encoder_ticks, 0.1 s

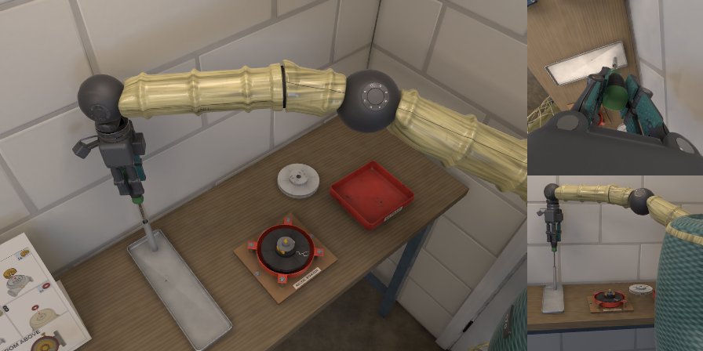R joints 110 -3 54 33 131 89 -1, 998 43 281, 0 0 -100, 49 -87 0, 27. Torso joints 699. Base. Camera 463 503 1042, 28 -59 -76, -91 -42 0
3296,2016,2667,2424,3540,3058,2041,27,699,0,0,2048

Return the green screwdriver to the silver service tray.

3279,2030,2664,2465,3529,3017,2059,17,699,0,0,2048
